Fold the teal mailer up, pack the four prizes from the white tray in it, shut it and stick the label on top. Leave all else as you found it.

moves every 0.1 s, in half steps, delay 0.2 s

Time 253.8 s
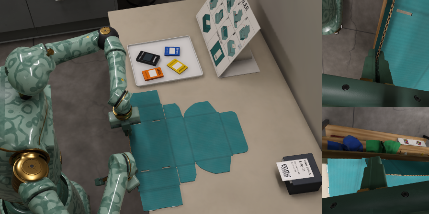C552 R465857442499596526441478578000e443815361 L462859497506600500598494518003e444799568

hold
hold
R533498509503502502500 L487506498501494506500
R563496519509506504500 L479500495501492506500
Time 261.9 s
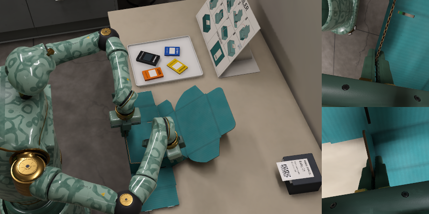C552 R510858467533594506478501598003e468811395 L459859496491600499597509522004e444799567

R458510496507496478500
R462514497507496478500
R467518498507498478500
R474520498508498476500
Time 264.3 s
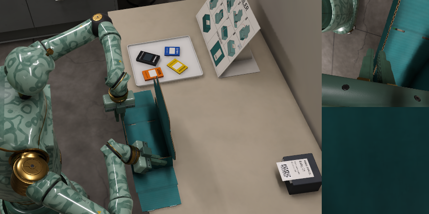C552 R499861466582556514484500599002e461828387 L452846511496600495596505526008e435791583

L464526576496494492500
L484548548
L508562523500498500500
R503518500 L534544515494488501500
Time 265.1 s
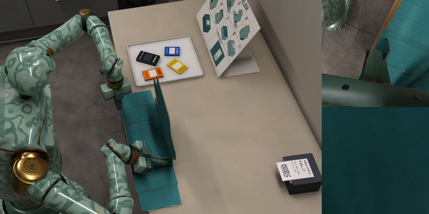C552 R499861466582556514484500599002e462827387 L455858528504599485590503542000e420805601

L553500465480474500500
L540500455482474501500
L528500449480474503500
L513500442479474505500
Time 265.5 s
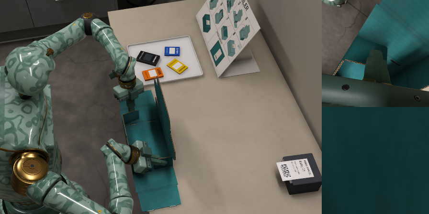C552 R499861466582556513484500599002e461827387 L467858521506596472580512559000e424808597

L499500440479474505500
L490500446481474506500
L485500459482474507500
L481502469484476508500
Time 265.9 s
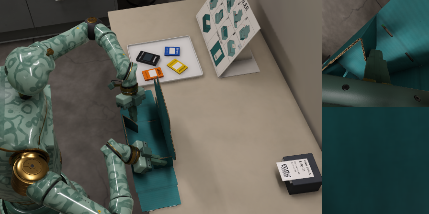C552 R499861466582556513484500599002e462827387 L467858509509591459566525571000e426811594

L483502483484478508500
L501500523485488504500
L519500566488500499500
L514502585488500499500
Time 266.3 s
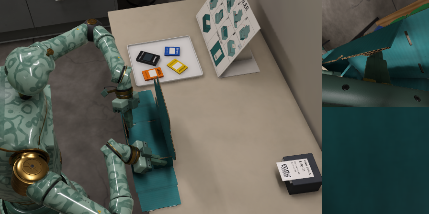C552 R499861466582556514484500599002e462827387 L464858505511587452554536576000e425813595

L499502586486496499500
L495502581483490503500
L506502576481484506500
L533502569480480507500
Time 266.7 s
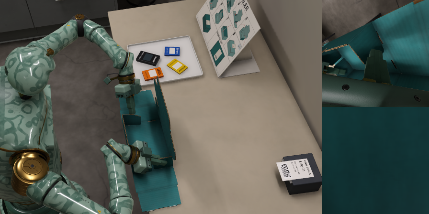C552 R499861466582556514484500599002e461827387 L465858525514580442552544573000e407816608

L561502565482480507500
L574502562484482505500
L576502558484482505500
L582502538486482505500
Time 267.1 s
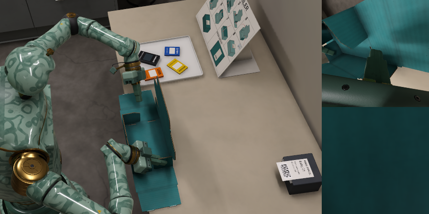C552 R499861466582556514484500599002e461827387 L474858538518573434540556573000e401818610

L586504508489484505500
L567502470493488502500
L537502446497490500500
L492502454501484498500
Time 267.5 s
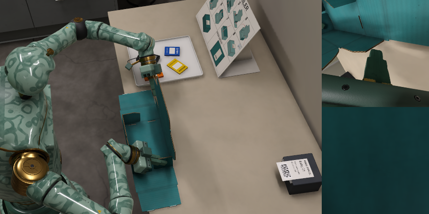C552 R499861466582556514484500599002e461827387 L492858544523567429529565571000e409821606

L454502471502472494500
L442502475502466491500e436480540
L447500464502466491500e453480527
L460500450503466492500e479492512
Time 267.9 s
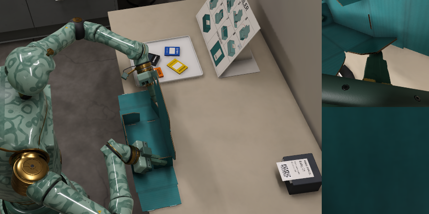C552 R499861466582556514483500599002e461827387 L488859536536566434519564575000e407821607

L471500441503466492500
L489500435500468493500
L506498435496470495500
L521498441494474498500
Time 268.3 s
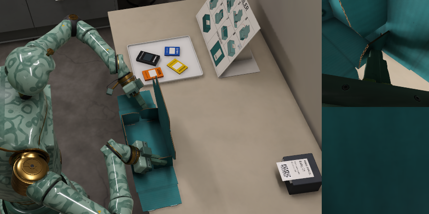C552 R499861466582556515483500598002e461827387 L479859523557564449501562578000e404821609

L531498451492480501500
L540500462491484506500
L543502472491488508500
L542502484494494505500
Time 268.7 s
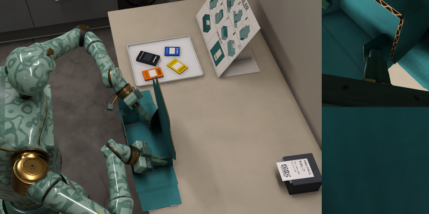C552 R499861466582556514483500599002e461827387 L485858513564562455488566574000e414828600

L536500492497498500500
L524500498
L508500503
L473500523499502502500
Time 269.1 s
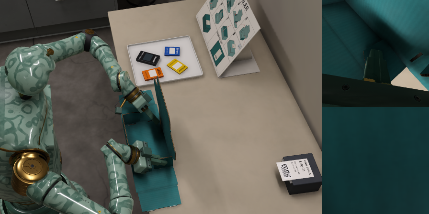C552 R499861466582556513485500599002e462827388 L492858510564562455485568571000e419829596

L441498546498504503500
L440498568495504504500
L459500572495506506500
L480500547
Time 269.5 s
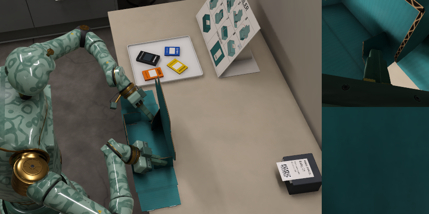C552 R499861466582556513485500599002e462827388 L484858517563562453485569571000e413827602

L494500515499502502500
hold
hold
hold
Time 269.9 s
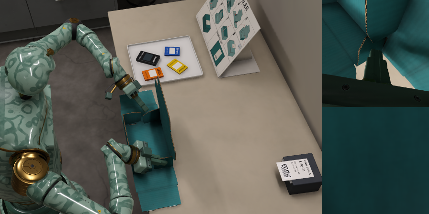C552 R499861466582556513484500599002e462827387 L480858525560562450485570570000e402823609

hold
L502502501
L503504500
hold
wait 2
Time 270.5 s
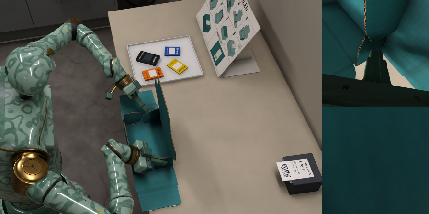C552 R499861466582556513484500599002e462827387 L480858525560562450485570570000e402824609

L487502538498502503500e466476520
L470502575496506505500
L451504583498506506500
L435508571498504506500
L427508565499504504500
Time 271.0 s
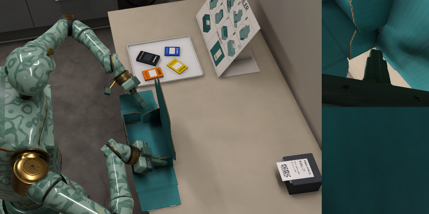C552 R499861466582556513484500599002e461827387 L476858535558563448485571569000e390817615

L424506566499506504500
L424508566499506504500
L428512564499504504500
L440532551499504504500
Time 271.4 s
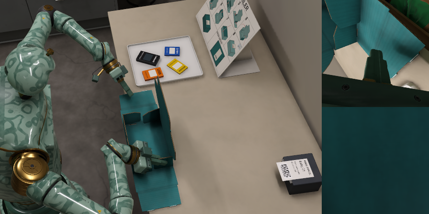C552 R499861466582556513484500599002e462827387 L460860550554564446485571569000e368809618

L456556532499504504500
L478572513
L494574498
L499546494
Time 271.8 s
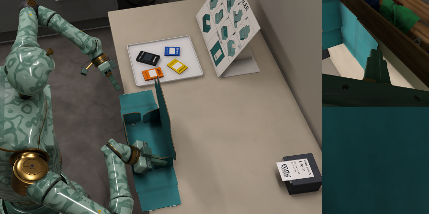C552 R499861466582556513484500599002e462827387 L448868559552565444485571569000e359806617

L501516498
L500502500
hold
hold
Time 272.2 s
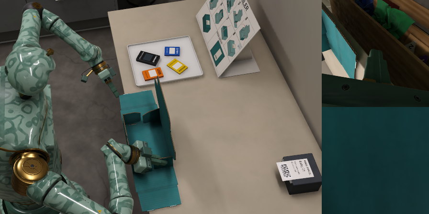C552 R499861466582556513484500599002e462827387 L448877559551565444485571569000e362808617

hold
hold
L503498500
hold
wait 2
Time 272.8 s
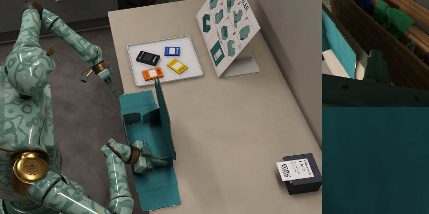C552 R499861466582556513484500599002e462827387 L448876559551565444485571569000e362808617

L509502477
L516502455500502500500
L513482462
L507458480
L511440485
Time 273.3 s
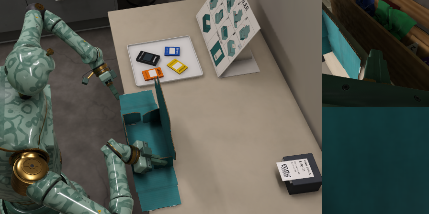C552 R499861466582556513484500599002e462827387 L450876553551565444486571569000e365811618

L518432479
L520424473508500503500
L518420466518500506500
L521422458524500505500e567498500
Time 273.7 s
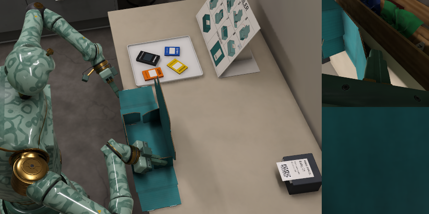C552 R499861466582556514484500599002e461827387 L452863549550566445485570570000e366809618

L524426451526500505500
L531436441530500507500
L540446432530500507500
L551456431531500505500
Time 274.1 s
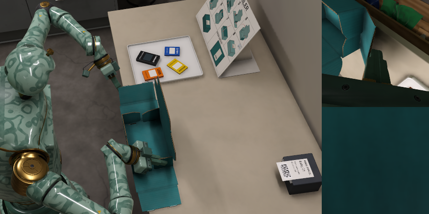C552 R499861466582556514484499599002e461827387 L455848542548576456483557580000e378808618

L559468429533498502500
L564482420533498502500
L572502412532500501524
R507502490497504500500 L498500513500500500505
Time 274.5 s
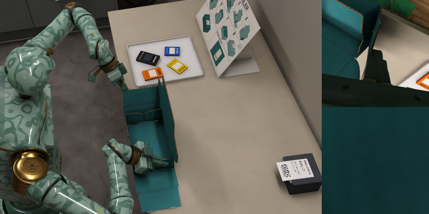C552 R501861464582556510488501599004e461827387 L464838530545586476480536591000e410801608

hold
hold
hold
hold
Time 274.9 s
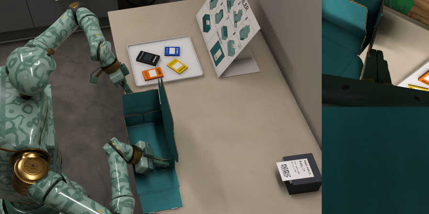C552 R501861464582557509488501599002e462827387 L465838529545586477480535592000e411801607

R501504498500500497500
R504502498501500496500
R506500499500500493500
R506504499502500491500
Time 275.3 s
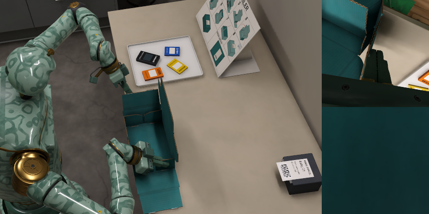C552 R501861464582557510488501599002e461827387 L465838529545586477480535592000e411801607

R506514499
R504520498
hold
R504516498
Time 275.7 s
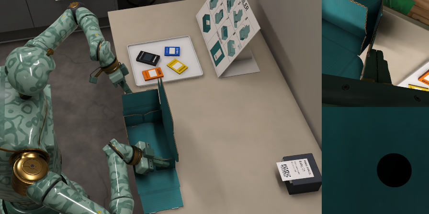C552 R501861464582556510487500599002e461827387 L464837529545586477480535592000e410801607

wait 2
R504516498501502488500 L501500498500500500524
R504514498502502487500 L502500497500500500512
L507502488
L514502478500500500488
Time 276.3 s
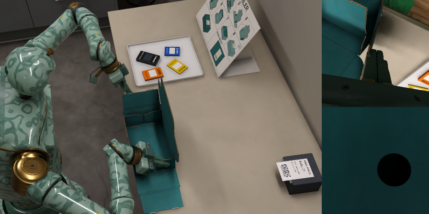C552 R501861464583556510487501599002e461827387 L464838529545586477480535592020e411801607

R504516498 L517502473500502500500
L517502473502502501500
L523502469507500500500
L529500464514500501500
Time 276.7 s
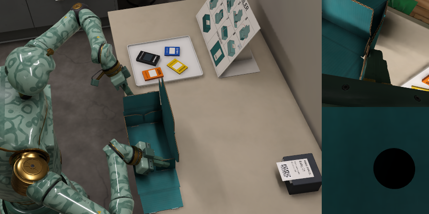C552 R502861464583555510488501599002e461828387 L467838525545586477481534592000e417801603

L532498464517500500500
L529498467514500501500
L520498480
L508500493503500500500
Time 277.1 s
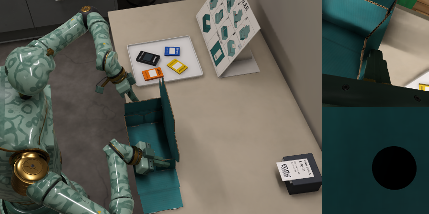C552 R502861464583555510488501599002e461828387 L473838518544589486480525595000e428796593

L503500500
hold
L507502498503500500524
L527514490514500498500
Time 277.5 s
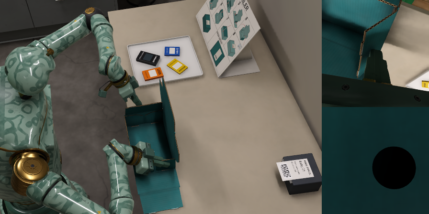C552 R502861464583555510488501599002e461828387 L474838516544589488481522595000e429795591

L547528483525500496540
L548542498529500494540
L538550516527500490525
L526554512518500489500
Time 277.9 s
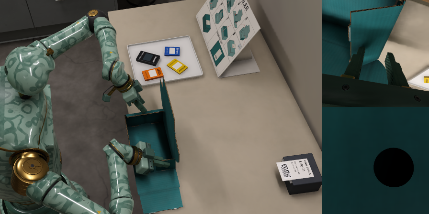C552 R502861463583555509488501599002e461828387 L480842514545589499481510598063e435795583

L520554497510500490504
L512548494
L505540496501498498486
L500534500
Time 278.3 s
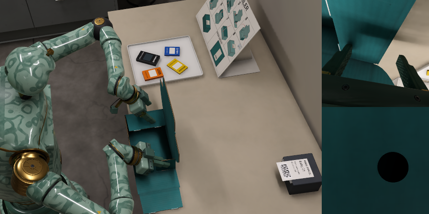C552 R502861463583555509488501599002e461828387 L486853515552585509481501598080e438801580

L500534503503500500485
L499532504
R500516500502502491510 L498530506500500500488
R493512500502514497500 L498520509
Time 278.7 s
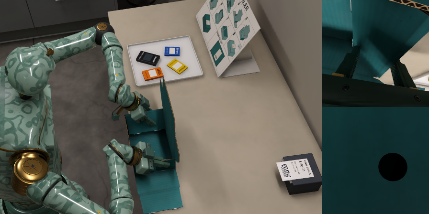C552 R502861463583555510488501599002e461828387 L486860515552585510481500598051e438805579

R483504500502522501511 L501512513499500502480
R485478504502508507500e506498512 L499508514
R492454504505488511505e504460481 L497510515502500501490
R496438505505476514500 L497510510503500502490
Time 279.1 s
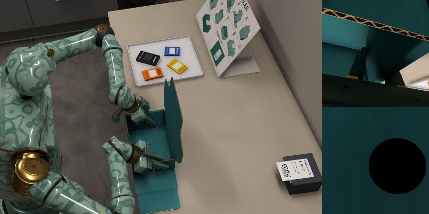C552 R500861463582557503496500600017e462831390 L486863517552585509481501598026e437807581

R497440508504476515500 L500508507505498504490
R499462504503486510500 L498508506505498504490
R499488502502494504500 L499508504505500504490
L499514504
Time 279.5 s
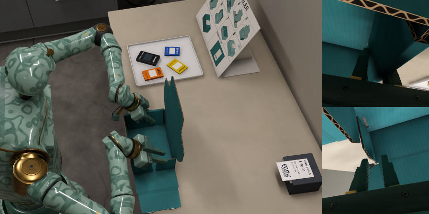C552 R499849464574565515483496599022e462821385 L486863518553584508481502598022e436808583

L499522504
R502500501 L499532504
L499540504
L499546504
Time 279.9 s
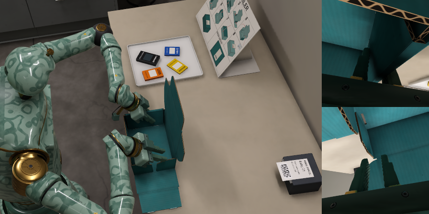C552 R498848464573566518481495598022e462820384 L486863518554584508482502598021e436808583

L499548504
L499544504502498507490
L501534506502498504490
hold
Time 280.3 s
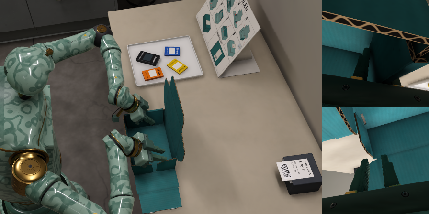C552 R498848465573566518481495598022e462820384 L485866518554584509482501598020e436810582

hold
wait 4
R506502505
hold
hold
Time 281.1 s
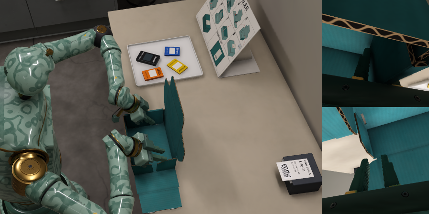C552 R498848465573566518481495598022e462820384 L485866518554584509481502598019e436810582

hold
L500520503
L502510504
L504498505502500504500
L507488508
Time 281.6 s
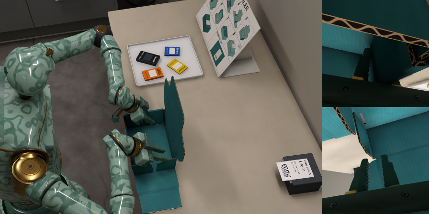C552 R499848465573566518481495598022e462820384 L485866518553584509481502598019e436810582

L505488504503500500493
L500494500503500500500
L498498499
hold
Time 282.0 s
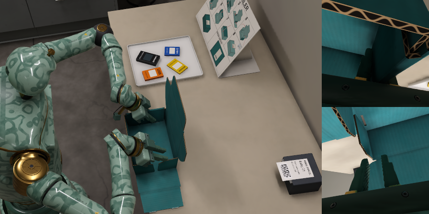C552 R499848465573566518481495598022e462820384 L486864519552585509482501598011e436808583

hold
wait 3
L497500500
hold
hold
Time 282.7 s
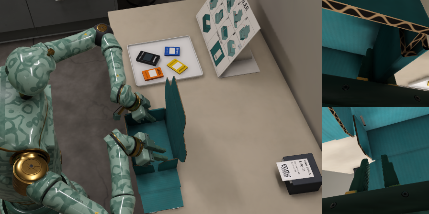C552 R499848465573566518481495598022e462820384 L486864519552585510482500598010e436808582

hold
L498508499
L498518499
L499520502
L499520502
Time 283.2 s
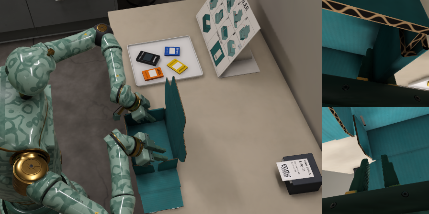C552 R499848465573566518481495598022e462820384 L486865519552585509482500598010e436809583

L499526502
L499530502
hold
L499528502
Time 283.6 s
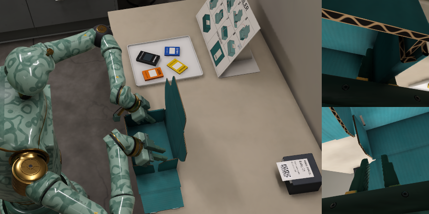C552 R499848465573566518481495598022e462820384 L486866519552585509482501598010e436810583

hold
hold
L499516502
L499504502503500500496
L500494500
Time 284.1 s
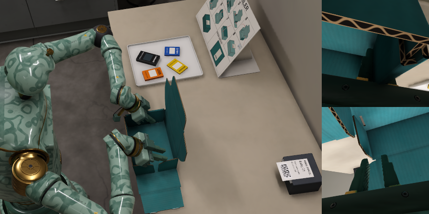C552 R499848465573566518481495598022e462820384 L486867519552585509482501598010e436810583

L498486499501498498500
R498498499 L498486499
L498494499500500500504
hold
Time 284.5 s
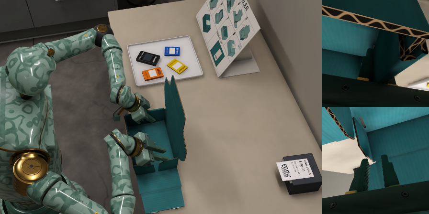C552 R499848465573566518481495598022e462820384 L486865519552585510481500598009e436808582

L500500500
L500506500
L498514499
L498518499
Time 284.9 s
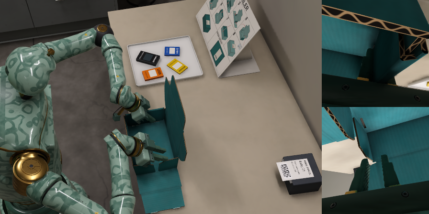C552 R499848465573566518481495598022e462820384 L486865519552585510481500598009e436809582

L499518502
L499522502
L499526502
hold
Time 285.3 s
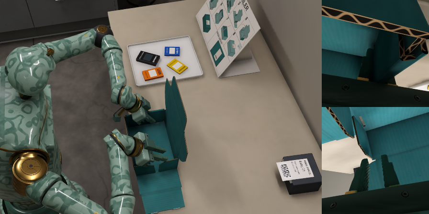C552 R499848465573566518481495598022e462820384 L486867519551586509481501598009e436810582

hold
hold
hold
hold
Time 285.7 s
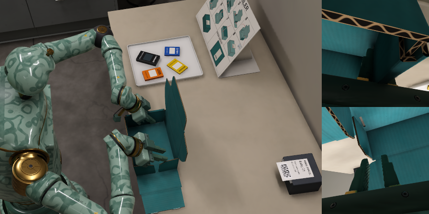C552 R499848465573566518481495598022e462820384 L486867519551586509481501598009e436810582

hold
hold
hold
hold
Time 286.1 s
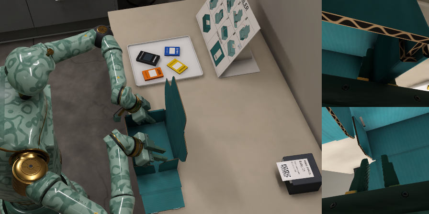C552 R499848465573566518481495598022e462820384 L486867519551586509481501598009e436810582

R490502456505498514494 L498524503507500498515
R478504412513494527489 L497524508511500498500
R471504391515492531500 L497524508514500498500
R469504393514492532497 L497520510514500498500
